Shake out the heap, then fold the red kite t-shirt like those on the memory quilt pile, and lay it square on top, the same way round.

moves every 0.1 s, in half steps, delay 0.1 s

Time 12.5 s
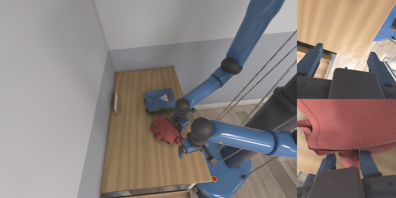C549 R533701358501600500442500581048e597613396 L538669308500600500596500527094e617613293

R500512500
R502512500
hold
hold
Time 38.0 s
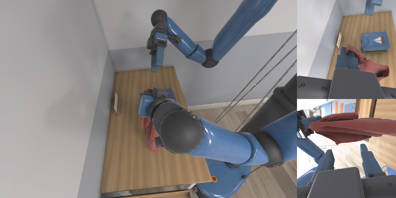C549 R502590367491549413465580549055e572607406 L492585328468549581591540512003e575603288

R498522514503488527507 L499488496480490513500
R500524514503486527500 L499486496479490515500
R502524514501486527500 L499486496479490515500
R500526512501488527500 L501488496479490515500
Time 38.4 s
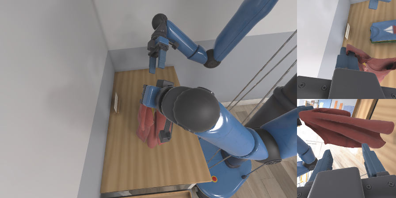C549 R501594370489549414445569546062e575608407 L492582327457557570586551511003e575603290

R500528512503488527500 L501488496479490515500
R500530510503488529500 L501488496479490515500
R500530510501486529503 L501488496480490513500
R501532508503486527500 L501490496480490513500
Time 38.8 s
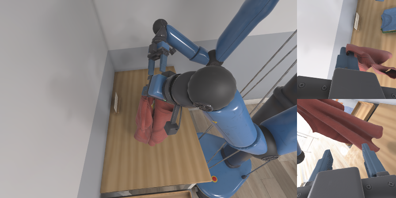C549 R501601373487548413427555541062e578609407 L492579326445562556579561509003e576604293

R501534508503488527504 L501490496479490515500
R499538506503488527500 L501490496479490515500
R499538506503488527500 L501490496479490515500
R501538506501486527500 L501490496479490515500
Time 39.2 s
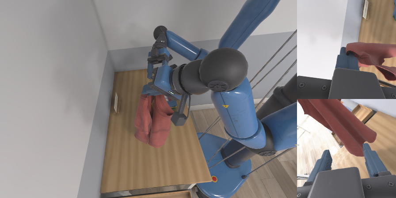C549 R501608375486546413413537533066e581610406 L492577325435564542571570504003e577604296

R501540504501486529500 L501490494479490515500
R499542504503488529503 L501492494479490515500
R500542502503488527500 L501494496479490515500
R502544502503488527500 L501494496479490515500
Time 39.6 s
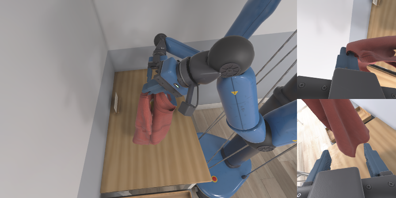C549 R501618376485545412405517524069e584611406 L492576324426562527563577497003e580605300

R502542502504488525500 L501494494481490513500
R500526500501492516500 L503496496488494508500
hold
L500498500
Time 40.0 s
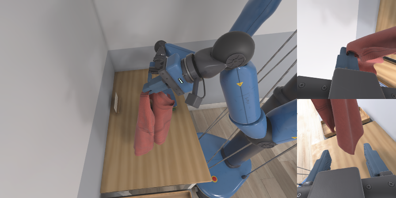C549 R501626376485543411401500516069e586611406 L492575323419557514557582491003e583606302

hold
hold
hold
hold
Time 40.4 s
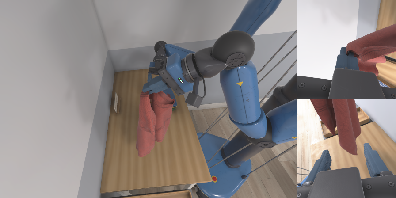C549 R501626376485543411401499516069e586611406 L492574323419557514557582491003e583606303

hold
hold
hold
hold
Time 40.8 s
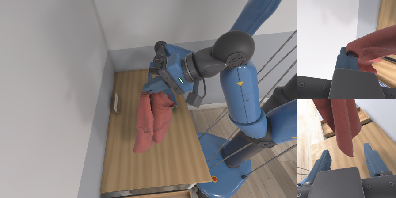C549 R501626376485543411401500516069e586611406 L492574323419557514557582491003e583606303

hold
hold
hold
hold
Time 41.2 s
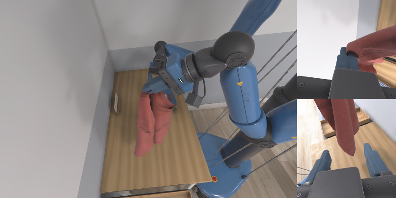C549 R501626376485543411401500516069e586611406 L492574323419557514557582491003e583606303

hold
hold
hold
hold
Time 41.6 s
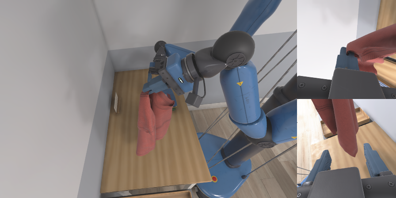C549 R501626376485543411401500516069e586611406 L492574323419557514557582491003e583606303

hold
hold
hold
hold
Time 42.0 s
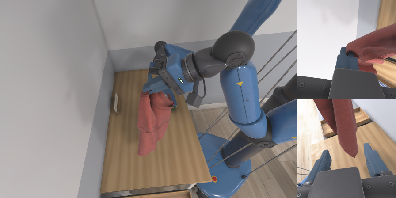C549 R501626376485543411401500516069e586611406 L492574323419557514557582491003e583606303

hold
hold
hold
hold
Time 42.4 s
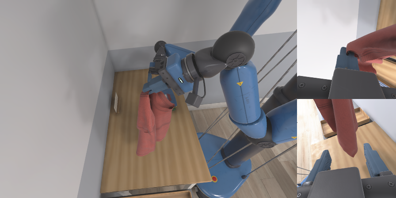C549 R501626376485543411401500516069e586611406 L492574323419557514557582491003e583606303

hold
hold
hold
hold
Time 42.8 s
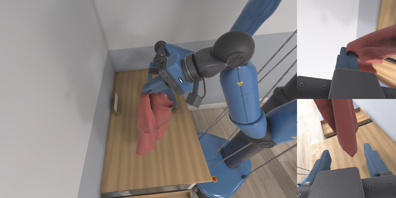C549 R501626376485543411401500516069e586611406 L492574323419557514557582491003e583606303

hold
hold
hold
hold
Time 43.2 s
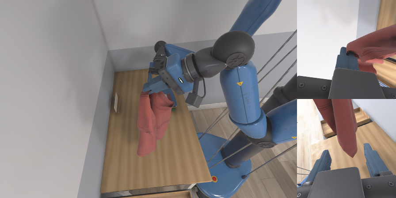C549 R501626376485543411401500516069e586611406 L492574323419557514557582491003e583606303

hold
hold
hold
hold
